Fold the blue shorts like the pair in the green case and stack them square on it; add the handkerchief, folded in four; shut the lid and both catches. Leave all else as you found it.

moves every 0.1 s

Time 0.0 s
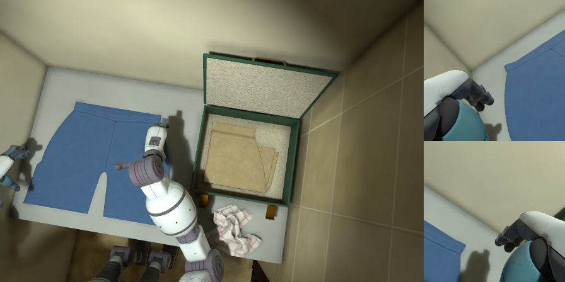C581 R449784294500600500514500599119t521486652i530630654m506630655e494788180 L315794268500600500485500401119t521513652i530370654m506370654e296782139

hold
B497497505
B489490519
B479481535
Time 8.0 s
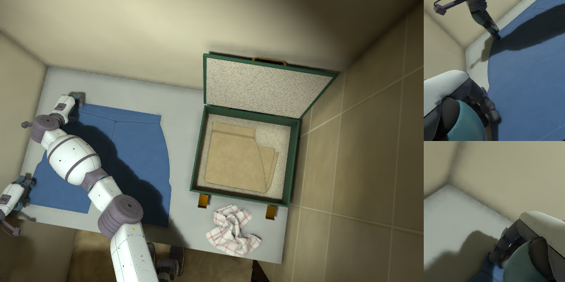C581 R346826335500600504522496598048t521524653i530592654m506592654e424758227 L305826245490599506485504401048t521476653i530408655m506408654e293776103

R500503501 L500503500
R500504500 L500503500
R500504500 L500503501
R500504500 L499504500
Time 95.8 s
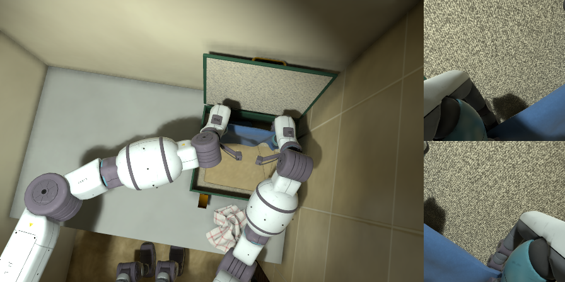C581 R558773303501600510512490599001t522540653i531563655m504561654e522778181 L508773311501600509481510402002t521462653i530440654m508439655e391714244

hold
hold
hold
hold
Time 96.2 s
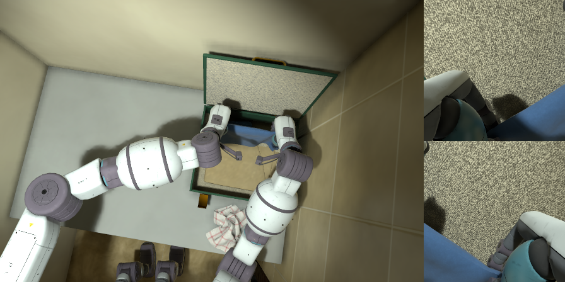C581 R558773303501600510512490599001t522540653i531563655m504561654e521778181 L508773311501600509481509402002t521462653i530440654m508439655e391714244

hold
hold
hold
hold
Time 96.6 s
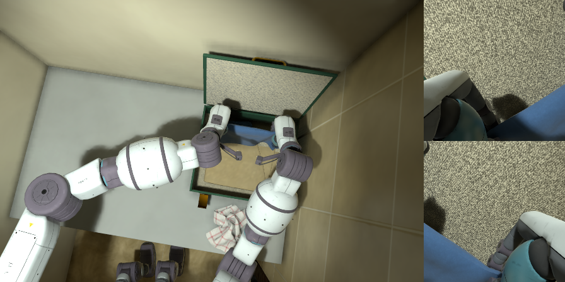C581 R558773303501600510512490599001t522540653i531563655m504561654e521778181 L508773311501600509481510402002t521462653i530440654m508439655e391714244

hold
hold
R501500502501500499500 L500500502501500499500
R501502504502500499500 L500502504502500499500
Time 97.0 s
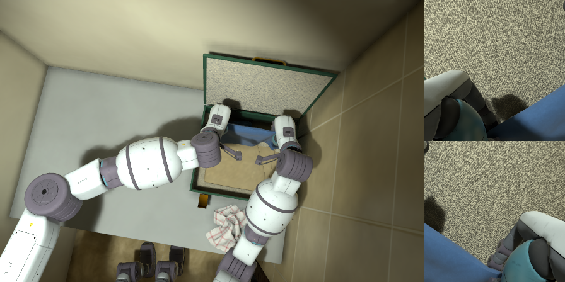C581 R558773304502599511512489599001t522540653i531563655m504561654e521778181 L508773312502599510481511402002t521462653i530439654m508439655e391714244

R501504507503500500500 L501504507503500499500
R501505509504500500500 L502505509504500499500
R502506509505500499500 L502507509505500499500
R502509507505500499500 L501509507506500499500e500503499
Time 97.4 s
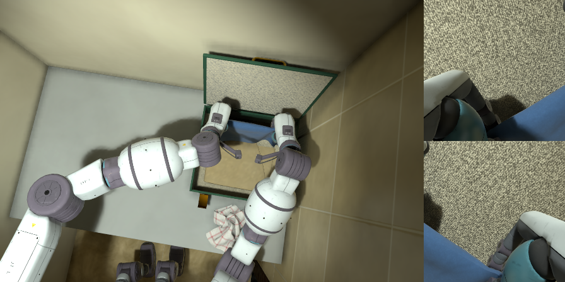C581 R559776308502599517511483598001t522540653i531563655m504561654e520779181 L509776315503599516482517403002t521462653i530439654m508439655e392715244

R501510505504500499500 L500510505504500499500e500503499
R501511504 L500510504503500499500e501504498
R501512502502500500500 L500512503e502506497
R500512501 L500513501e502507498
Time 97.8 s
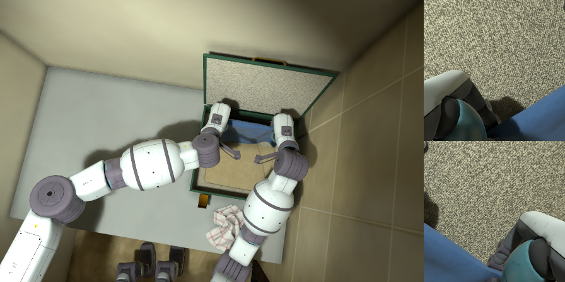C581 R559780309502598520511480597001t522540653i531563655m504561654e518781179 L509780317504598520482520404002t521462653i530439654m508439655e393717243

R499510497500500500500 L500510497
R499505493 L499505493500500500500
R499501490 L498501490
R498500488499500500500 L497501488499500500500
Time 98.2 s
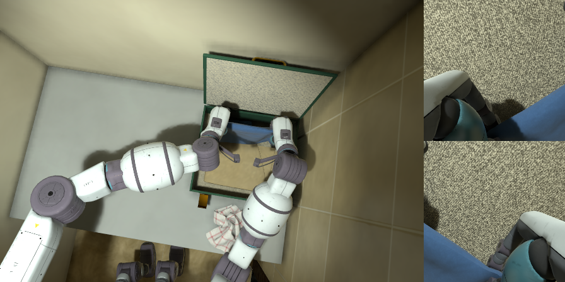C581 R558783306502598520511480597001t522540653i531563655m504561654e517782177 L509783314504598520482520404002t521462653i530439654m508439655e392719242

R497500487 L497500488
R498501487499500500500 L498500487499500500500
R498501488499500500500 L499501487499500501500
R499500488 L499501488
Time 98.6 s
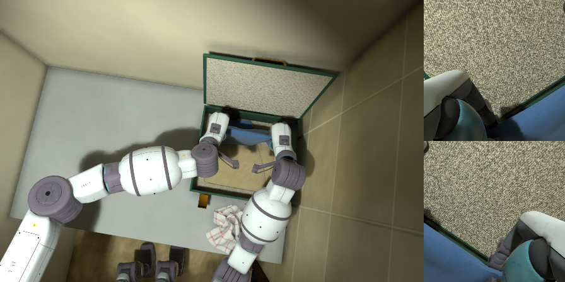C581 R558783302503598519511481598001t522540653i531563655m504561654e517784172 L508783309504598519482519404002t521462653i530439654m508439655e389721242

R498501488499500500500 L498501488499500500500e496499501
R498501488 L498502487
R498502488499500500500e496504492 L497502488499500500500
R498503487 L498503488
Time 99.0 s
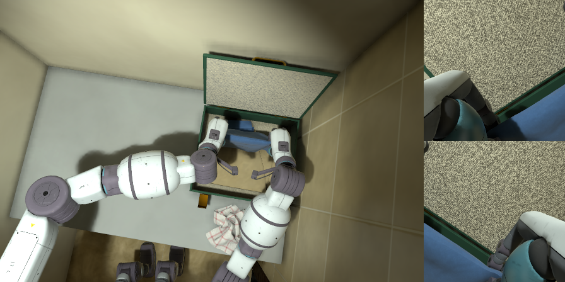C581 R557784296503598518511482598001t522540653i531563655m504561654e516786168 L507784303504598518482518403002t521462653i530439654m508439655e387721243

R498502488 L498502488
R498503488 L499502488
R498504488 L498504488
R498504488 L498504488
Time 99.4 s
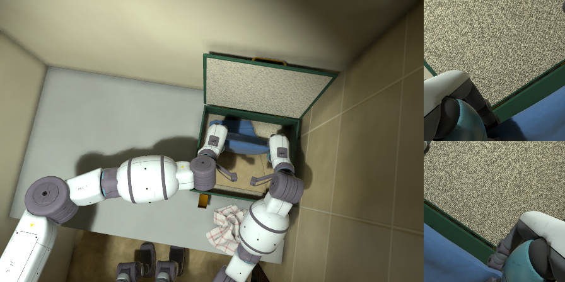C581 R556785291503598517511482598001t521540653i531563655m504561654e515787164 L506785299504598518482518403002t521462653i530439654m508439655e385723242

R499504488 L498504489
R499504489 L498505489e497510497
R499504491 L498505491e498514495
R498503494 L499503494e499514495
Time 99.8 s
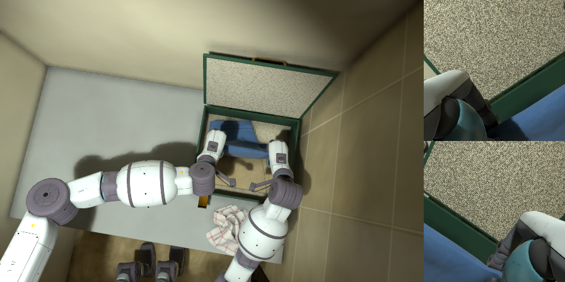C581 R555787286503598517511482598001t522540653i531563655m504561654e514789159 L505787294504598517482518403002t521462653i530439654m508439655e384727241

R499501497 L500500497e500507497
R500500499
hold
hold
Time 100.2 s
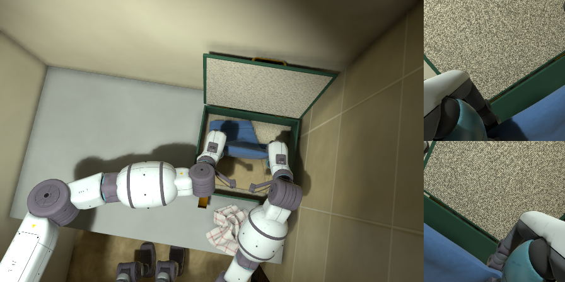C581 R555787286503598517511482598001t522540653i531563655m504561654e514789158 L505788294504598517482518403002t521462653i530439654m508439655e384729240

hold
hold
hold
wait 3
R500501497 L500501497
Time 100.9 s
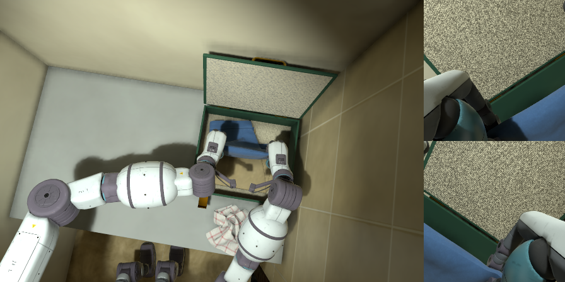C581 R555787286503598517511482598001t522540653i531563655m504561654e514789158 L505788293504598517482518403002t521462653i530439654m508439655e384729240

R499503494 L499502494
R499505491 L498505491
R499505488500500501500 L498506489500500501500
R499507487 L499507487
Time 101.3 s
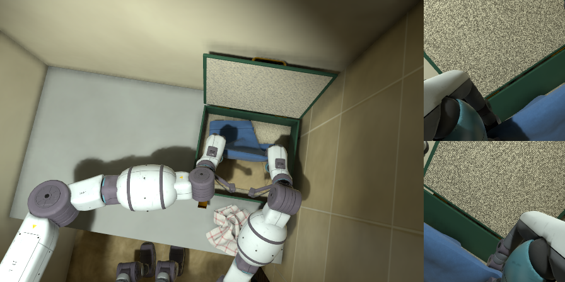C581 R555790281502598517511483598001t522540653i531563655m504561654e513790155 L505790290503598518482518403002t521462653i530439654m508439655e383731239

R499507487 L499507486
R498508488 L498508487
R498508488 L498508488
R499508489 L499508489
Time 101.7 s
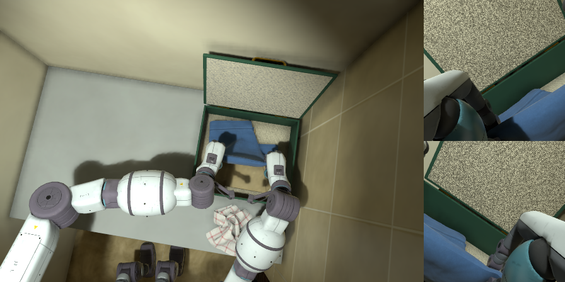C581 R554793276502598517511482598001t521540653i531563655m504561654e511792149 L504793284503598518482518403002t521462653i530439654m508439655e382734238

R499508488e493503490 L499508489
R499509488 L499509488499500501500
R499509489 L499509488e498512494
R499509489 L499509489e498517491
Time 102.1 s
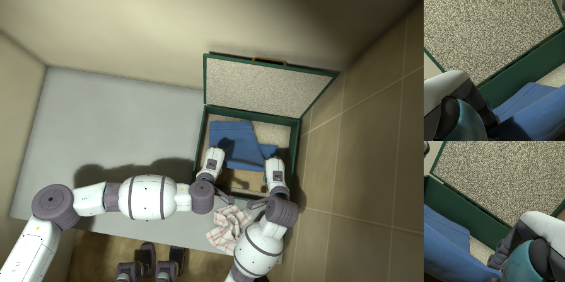C581 R554797272502598517511483598001t522540653i531563655m504561654e509793144 L504797279503599517482517403002t521462653i530439654m508439655e382737236

R499509489 L498510489e497517490
R499508490 L499509490
R499510489 L499511489
R499511489 L499512489
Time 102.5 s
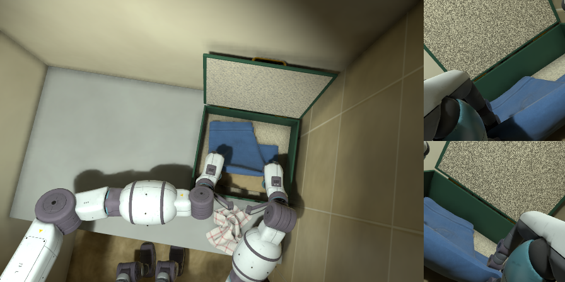C581 R553801268502598517511483598001t522540653i531563655m504561654e507794139 L504801275503599517482517403002t521462653i530439654m508439655e381743233

R500511490 L499510491
R499511491 L499510491
R499511491499500500500 L499511491499500500500e498515491
R499511491498500500500 L499512491e498518488
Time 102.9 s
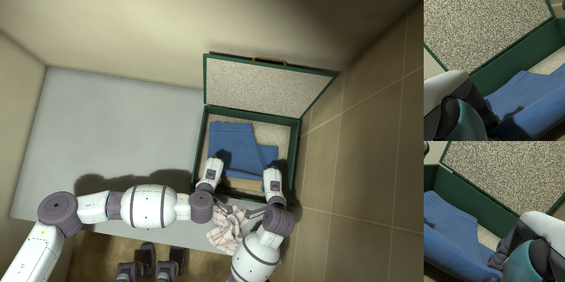C581 R553806263502599516512483598001t522540653i531563655m504561654e505795134 L503806271503599516482516403002t521462653i530439654m508439655e381747230

R499511491 L499512491498500500500e499517488
R500510493498500501500 L499510492
R500512493 L499512492498500500500
R499513493498500500500 L500513493
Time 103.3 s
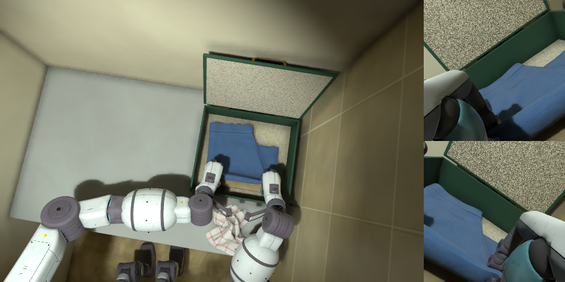C581 R553811260501599514512486598001t522540653i531563655m504561654e504795131 L503811267503599514482514403002t521462653i530439654m508439655e381753226

R499513493498500500500 L500512494498500501500
R500510494 L500510494
R500507496499500500500 L500507496
L499504498
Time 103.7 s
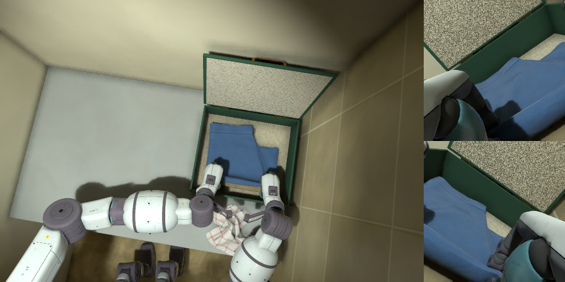C581 R553815258501599512512488599001t522540653i531563655m504561654e503795128 L503815265502599512482512402002t521462653i530440654m508439655e381755224

L499501500
hold
R500500500
Rt503532488m502490494 Lt503468489
Rt502523493i498488495m502498497 L500500500t502477493i499510496m499502497
Rt501504498i499508499m501513500 L500500500499500500500t501495498i500490501m498488499
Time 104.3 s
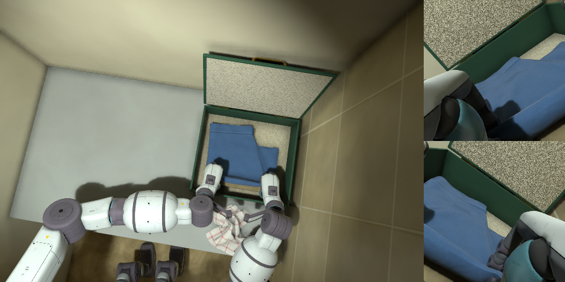C581 R553815258501599512512488599002t521540653i530563655m504561654e503795128 L503815265502599512482512402002t521462653i529439654m507439655e381755224

Rt500491500i499520501m500526502 L500500501t500507500i500477500m499482500
R500500501499500500500t500488500i500522499m501521500 Lt500511500i501478500m499478500
Rt500487501i500518499m501514499 L501500501t500512501i501482499
Rt500495500i500507499m501504499 Lt500506500i500493499m500493500
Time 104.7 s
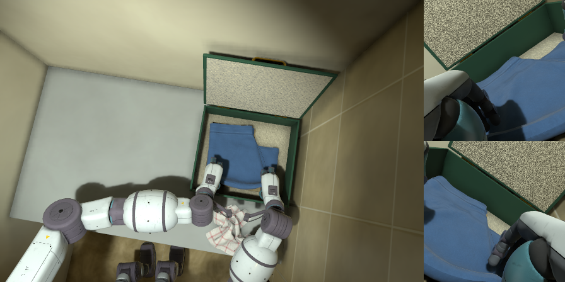C581 R553815258501599511512489599036t521530653i530586654m506586654e503795129 L503815265502599511482511402035t521470653i530415655m506415654e381755224

Rt500499500i500501500m500501500 L501500501499501499500t500501500i500499500
Rt500501500i500498500m500499500 Lt500499500
R501499501499500500500
hold
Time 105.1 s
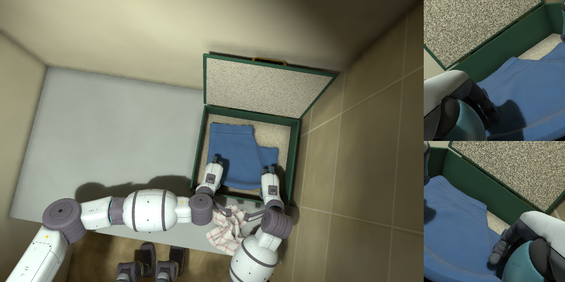C581 R553815258501599511512489599038t521529653i530587654m506587654e504795129 L503815266503599510481511402037t522471653i530414655m506414654e381755224

L500500501t500499500
R500501500
hold
L500500500499500500500
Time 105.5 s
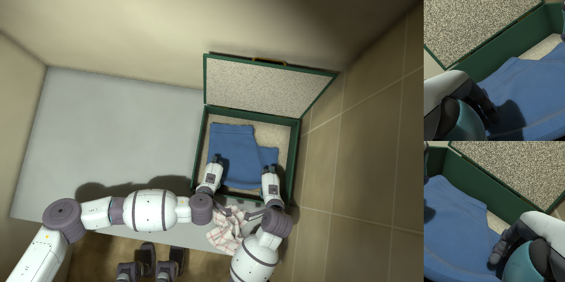C581 R553815258501599510512490599037t521529653i530586654m506587654e504795130 L503815266503599510481511402037t522471653i530414655m506414654e381755224

hold
hold
R500495500 L500495500
R500489500499500500500 L500489500
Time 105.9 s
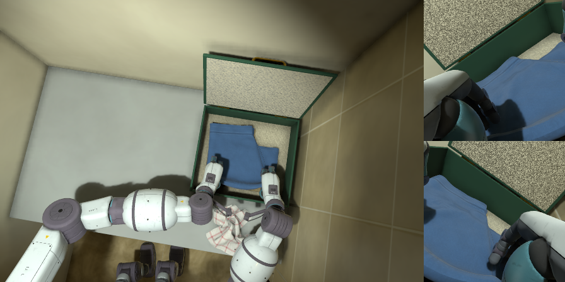C581 R553815258501599510512490599037t521529653i530586654m506587654e504795130 L503815266503600510481510402036t522471653i530414655m506414654e381755224

R500482500e504499506 L500481499500499501500e501491506
R499478498e505499507 L500478498e502490508
R499476497499500501500e507498506 L501476496499500501500e501491507
R499476496498500501500e509497505 L500477495e500493505
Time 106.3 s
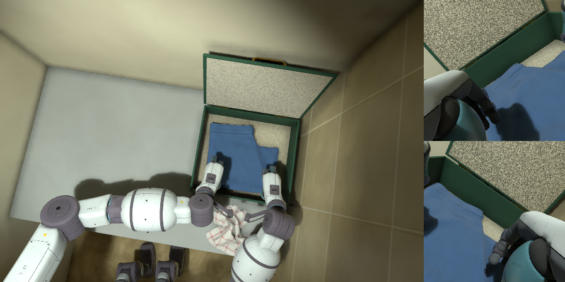C581 R553806257501600509512491599037t521529653i530586654m506587654e506794132 L503806265502600509481509402036t522471653i530414655m506414654e381752227

R499476494 L499475494499500501500e500493505
R499477491498500500500 L498477491e500494505
R498480487 L498480487498500500500e499496504
R498479486499500500500 L498480486498500500500
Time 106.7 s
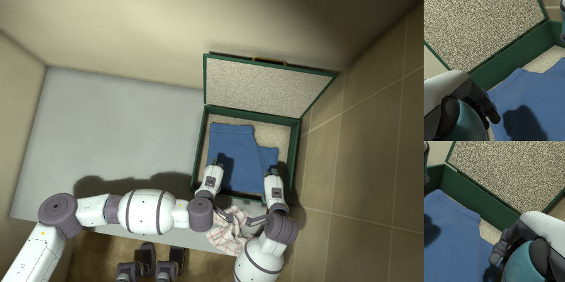C581 R552796253501600507512493599037t521529653i530586654m506587654e509793132 L502796261501600508481508402036t522471653i530414655m506414654e380749229

R497483484498500501500 L498483483498500501500
R497486482 L498486481498500501500
R497489479498500500500 L498488479498500501500
R497491478497500500500 L497491478498500501500
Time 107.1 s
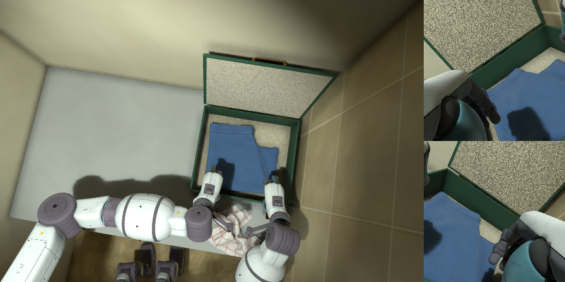C581 R551790246501600505512495599037t521529653i530586654m506587654e511792128 L501790253501600505481505402036t522471653i530414655m506414654e380749229

R496492477 L496493477498500501500e500502499
R496494477498499501500 L496495477498500501500e500502499
R496496477498500501500 L496496476498500501500e501503497
R496497477497500501500 L497497477498500500500e502505496
